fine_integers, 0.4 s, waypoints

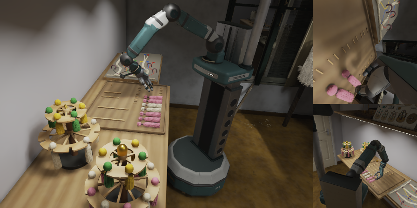R 450 -94 66, -23 68 -70, -78 -56 -29, 21, tips 15 22 125, 15 71 125, 6 44 74. Base. Camera 1049 901 658, -47 -72 -51, -85 52 6
45031,-9441,6603,-22513,9884,7009,2057,1494,2198,12471,1535,7126,12536,580,4384,7428,0,0,0

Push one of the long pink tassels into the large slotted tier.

44216,-9693,6312,-22366,10926,7328,2010,1505,2127,12474,1526,7136,12535,569,4401,7458,-2,0,0
